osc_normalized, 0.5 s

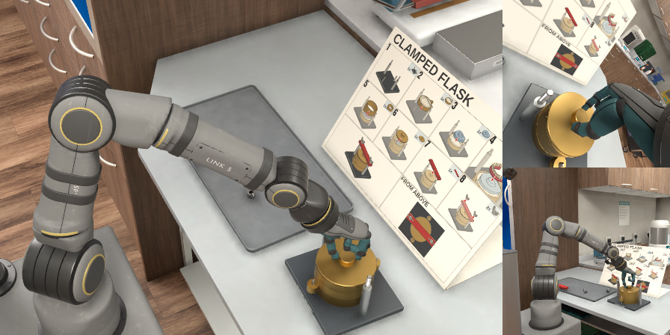R 497 -143 96, 0 -2 -100, 86 -50 1, 15, tips 13 21 104, 14 59 106, 5 38 52. Base. Camera 27 -698 1038, 32 62 -72, 89 -46 0

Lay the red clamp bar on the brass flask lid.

[-0.034, 0.225, 0.344, -0.002, -0.006, 0.095, 0.25, -0.005, -0.063, 0.000, -0.003, 0.057, 0.000, 0.000, -0.005, 0.050, 0.000, 0.000, 0.000]
